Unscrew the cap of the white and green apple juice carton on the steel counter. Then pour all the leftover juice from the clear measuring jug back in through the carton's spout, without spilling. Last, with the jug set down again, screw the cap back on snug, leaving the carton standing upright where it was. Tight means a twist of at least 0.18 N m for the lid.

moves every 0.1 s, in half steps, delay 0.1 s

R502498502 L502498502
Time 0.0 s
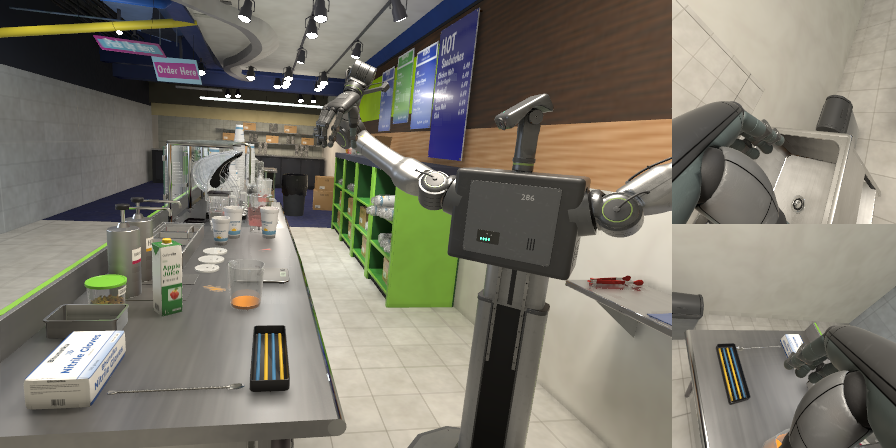C510 R503496569500600500441500419114t518487647i525624648m505625649r485625645l467623622e512485664 L669513430500600500559500581114t518513647i525376648m505376649r485375645l467377622e761456491

R502494502e500494500 L502494502
R502480502e498482500 L504480502e498480500
R504460502e498464500 L504462502e500462500
R502444502e520432509 L502444502e498446502
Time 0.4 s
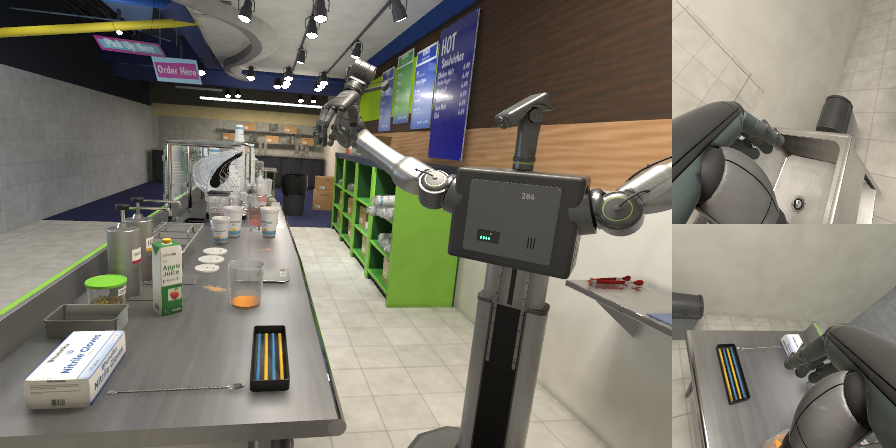C510 R503495569500600500441500419114t518487647i525624648m505625649r485625645l467623622e512484664 L669511430500600500559500581114t518513647i525376648m505376649r485375645l467377622e761455491

R504432502e542406515 L504432502e494436508
R504432504e536410513 L504432502e494436506
R504436504e522424507 L504436502e496438504
R504446502e488456496 L504448502e498446498
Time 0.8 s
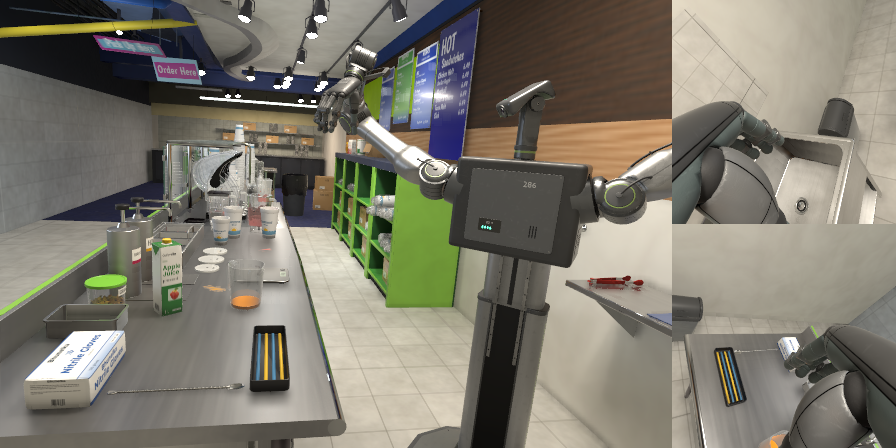C510 R503484569500600500441501419114t518487647i525624648m505625649r485625645l467623622e517471666 L669501430500600500559500581114t518513647i525376648m505376649r485375645l467377622e761446492

R500464500e457494483 L500466500e502458492
Re457510483
hold
L502498502
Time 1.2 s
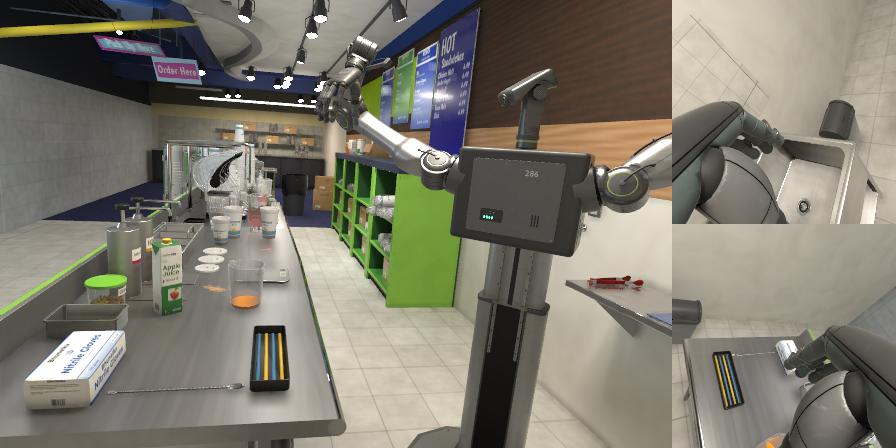C510 R503479569500600500441500419114t518487647i525624648m505625649r485625645l467623622e513467664 L668496430500600500559500581114t518513647i525376648m505376649r485375645l467377622e761439491

hold
hold
hold
Ri500501500
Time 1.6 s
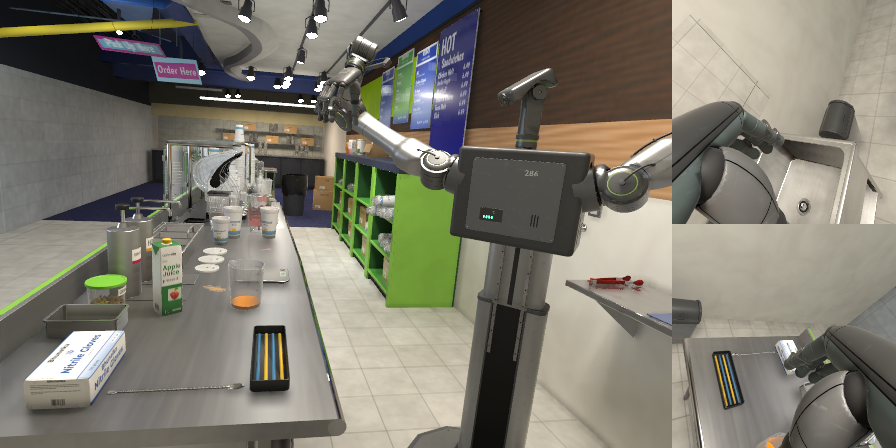C510 R503479569500600500441500419114t518487647i525624648m505625649r485625645l467623622e512468664 L669496430500600500559500581114t518513647i525376648m505376649r485375645l467377622e761439491

Rt500495498i500507497m500503498r500501500
Rt497485493i500517491m500512494r500507496l500503498
Rt501476485i500524484m500521485r500514491l500508495
Rt502475481i500526478m500522483r500525483l498518486
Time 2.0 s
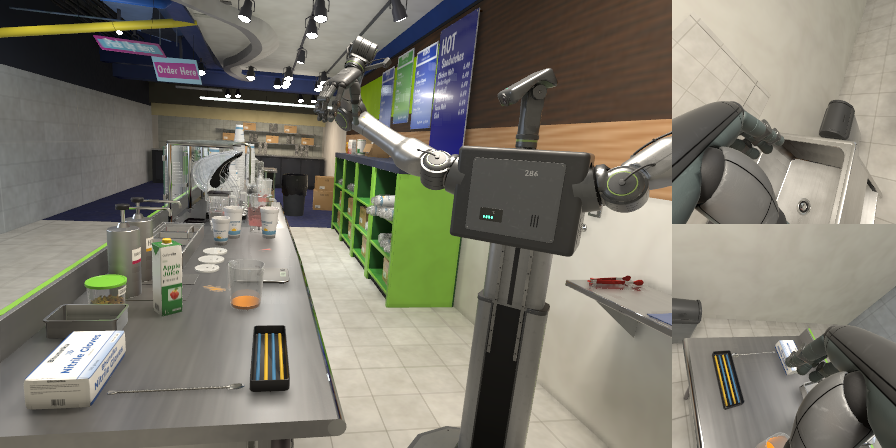C510 R503479569500600500441500419114t517479643i525632645m505632645r485629643l467624622e512468664 L668496430500600500559500581114t518513647i525376648m505376649r485375645l467377622e761439491

Rt498483486i500517483m500519483r500524481l497521482
Rt500493493m500510491r500515487l497520480
Rt500497496i500503497m500506495r500506493
Rr500502497
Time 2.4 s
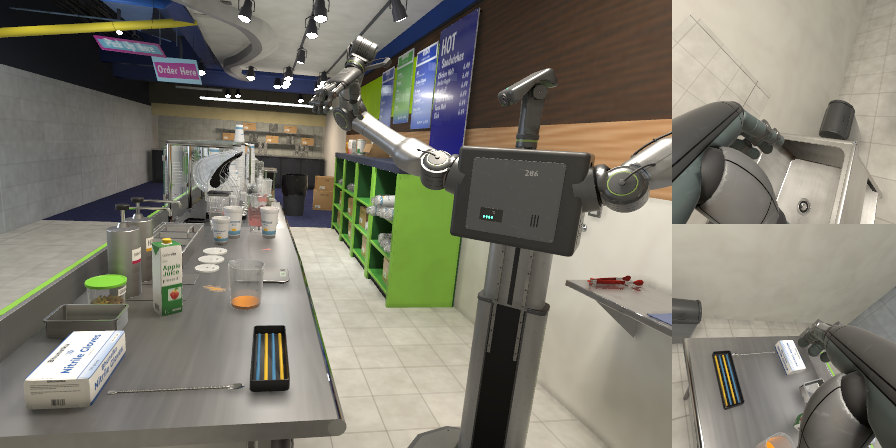C510 R503479569500600500441500419114t517457627i525654626m505653627r485654624l464647602e512468664 L669496430500600500559500581114t518513647i525376648m505376649r485375645l467377622e761439491

Rt500499498
R500500502t500503502i500497503m500497503r500497503l501497504 L504500498t500498501i500502501m500502500r500502500l500502501
R494502502498504500500t500507505i500493506m500493506r500493507l502494508 L508504490502500502500t500495501i500505501m500505500r500505500l500503502
R482504499498510498500t500509509i500490509m500490509r500490510l503491510e482514489 L513512478504498504500t500496501r500505500
R464510495496516498500t500511510i500489510m500489510r500489510l502491510e471526481 L519526459510498506500t500495500i500504500m500505500r500505500
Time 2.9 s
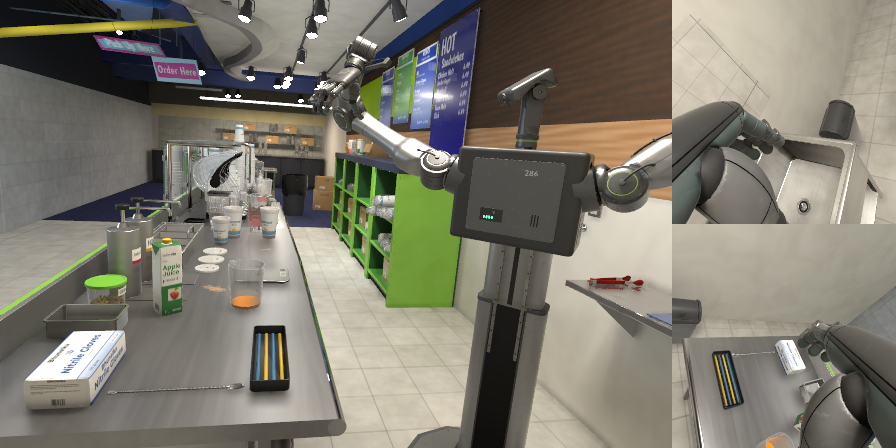C510 R503479569500600500441500420114t518459627i525651628m505652629r485652625l464647602e511468664 L669496430500600500559500581114t518510648i525378649m505377649r485377645l467379623e761439490

R446514492496524496500t500511509i500489509m500489509r500489509l501490509e463534473 L528540439514496508500t500495501i500501500m500501500l500503501
R430520488494530494500t500510507i500489509m500489509r500488508l501491508e449548462 L538558421518496511500t499500500i500499500r500501500l500501500
R416526485494538494500t500507504i500489508m500489508r500488508l501490508e461540471 L543572409520496513500t500501500i500500499m500501500
R406532487492542494500t500504502i500488507m500489507r500489507l500490507e482518487 L545586405522494513500t500501500i500502500r500501500
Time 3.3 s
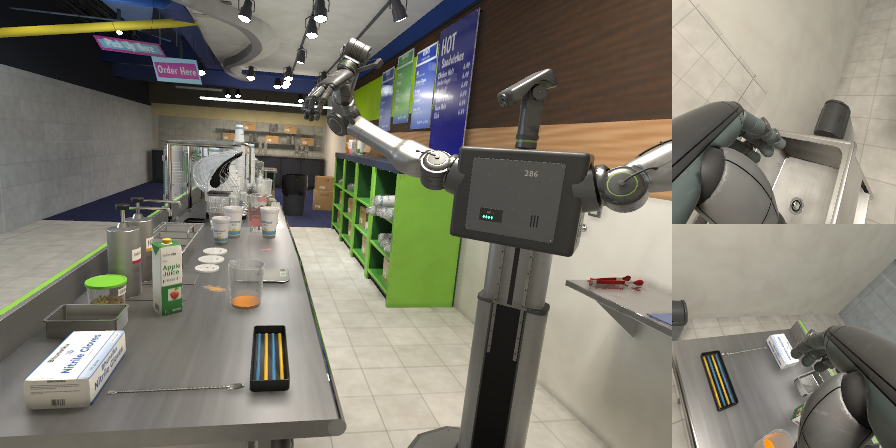C510 R495481567503600497432500427114t518472638i525638640m505638641r485638637l466635614e505474659 L672501422495600507558497582106t518505648i525381649m505381649r485382645l467385626e766451479

R402538493492544494500t500503501i500488506m500488505r500489505l500490507e504500504 L545596407524494513500t500499500m500502500r500501500e527650409
R402542499490544494500t500503501i500489504m500488503r500489503l500491506e498508500 L543606413524492513500e518646423
R400544501490546494500t500506504i500490503m500489502r500490501l500492505e476536485 L538616421524492515500e514654430
R400548501488546496500t500508505i500498501m500497501l500497502e457554473 L532624429524492515500
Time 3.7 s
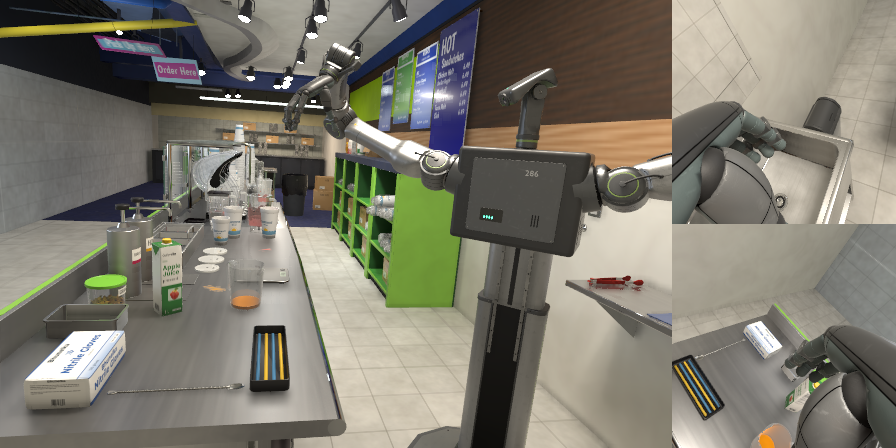C510 R479487564507599492417502445114t518478641i525624648m505624648r485624644l466623622e503476658 L678516406487597520556491583105t518506648i525383649m505383649r485382645l468386627e772476463

R398554497488546496500t500510505i500498500m500497500l500498501e453568467 L524630435524492515500
R398558497488546496500t500511504i500498500e459570469 L512636440523492517500
R402560499488546496500t500506502l500499501e461570469 L504638446521492517500
R404562503488548498500e465568471 L491638454521494519500
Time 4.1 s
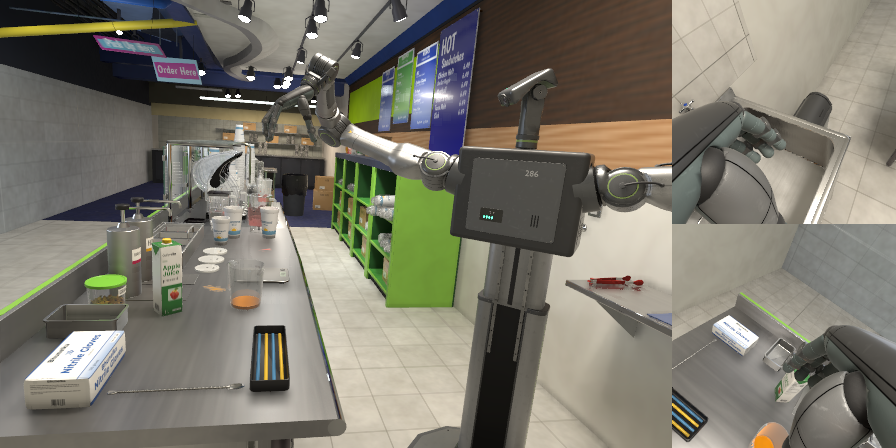C510 R463495563508598484405502468112t518488647i525618649m505618649r485618644l467618625e497485654 L682536395477592533553484583105t518506648i525383649m505383649r485382645l468386627e773502453

R406566505488548500500t500504500e467572471 L481638459521494519500
R406570505486548500500t500505501i500499500m500498500 L467636465519494521500
R406574505484546500500t500508502i500496501m500497501 L455634471519494521500
R404578505484546502500t500499500i500501500m500500501l500504498 L439628476517494523500
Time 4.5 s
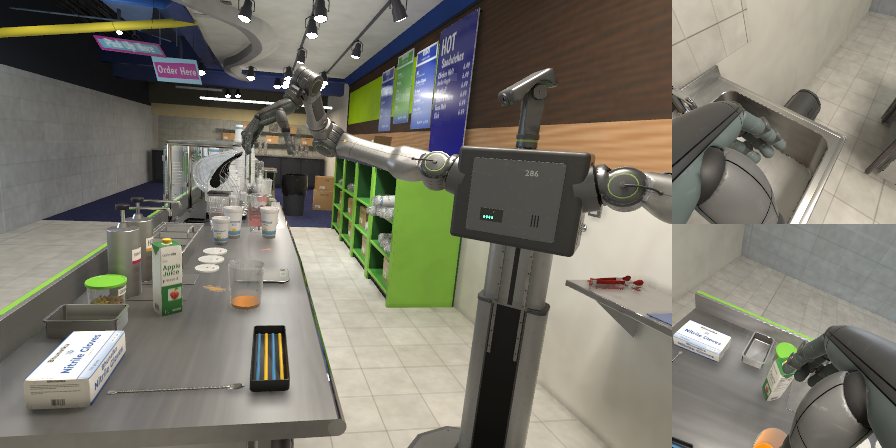C510 R447506562505597475400503494105t518494648i525617649m505617649r485618644l467618625e493495650 L679559388465583543552479583105t518506648i525383649m505383649r485382645l468386627e767530448

R406580505482544503500t500499499i500501500m500501500l501500500 L429620482515496522500
R406584507482544505500 L416614487515496522500
R408586509482544505500l500498501 L406606491513496522500
R410590511480544507500 L396596495511496522500
